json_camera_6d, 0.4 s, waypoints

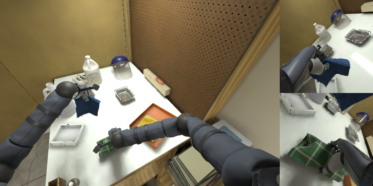R -158 304 711, 0 74 67, -46 -59 66, 80, tips 16 3 126, 21 98 126, 4 98 125, -12 97 121, -27 95 106. L -304 37 655, -4 65 76, 28 74 -62, 0, tips 14 -46 121, 21 -60 125, 4 -58 125, -12 -54 121, -27 -56 110. Base. Head -14 42. Camera 1618, 0 -74 -67
{"right": {"position": [-0.158, 0.304, 0.711], "rotation": [-0.888, 0.309, -0.341, -0.461, -0.592, 0.661], "gripper": 0.080, "thumb": [0.016, 0.003, 0.126], "index": [0.021, 0.098, 0.126], "middle": [0.004, 0.098, 0.125], "ring": [-0.012, 0.097, 0.121], "little": [-0.027, 0.095, 0.106]}, "left": {"position": [-0.304, 0.037, 0.655], "rotation": [0.959, -0.188, 0.212, 0.280, 0.735, -0.617], "gripper": 0.000, "thumb": [0.014, -0.046, 0.121], "index": [0.021, -0.060, 0.125], "middle": [0.004, -0.058, 0.125], "ring": [-0.012, -0.054, 0.121], "little": [-0.027, -0.056, 0.110]}, "base": [0.000, 0.000, 0.000], "head": [-0.243, 0.732]}

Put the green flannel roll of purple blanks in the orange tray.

{"right": {"position": [-0.151, 0.271, 0.687], "rotation": [-0.911, 0.277, -0.306, -0.413, -0.607, 0.679], "gripper": 0.065, "thumb": [0.017, 0.032, 0.124], "index": [0.021, 0.081, 0.128], "middle": [0.004, 0.090, 0.125], "ring": [-0.013, 0.095, 0.121], "little": [-0.027, 0.095, 0.106]}, "left": {"position": [-0.304, 0.037, 0.654], "rotation": [0.959, -0.188, 0.212, 0.281, 0.736, -0.617], "gripper": 0.000, "thumb": [0.018, -0.058, 0.116], "index": [0.020, -0.049, 0.121], "middle": [0.004, -0.054, 0.123], "ring": [-0.012, -0.054, 0.121], "little": [-0.027, -0.056, 0.110]}, "base": [0.000, 0.000, 0.000], "head": [-0.246, 0.733]}
